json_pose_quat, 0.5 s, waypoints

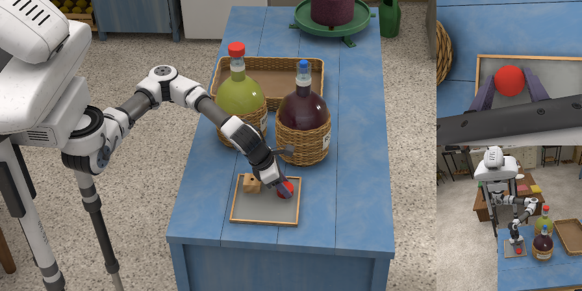R 747 151 892, 45 14 -88, 29 -96 0, 49. Base. Camera 904 -1143 2167, -20 74 -65, 98 19 -7
{"arm": {"position": [0.747, 0.151, 0.892], "rotation": [0.038, -0.959, -0.141, -0.243], "gripper": 0.049}, "base": [0.000, 0.000, 0.000]}

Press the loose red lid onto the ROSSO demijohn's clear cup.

{"arm": {"position": [0.747, 0.151, 0.907], "gripper": 0.041}}
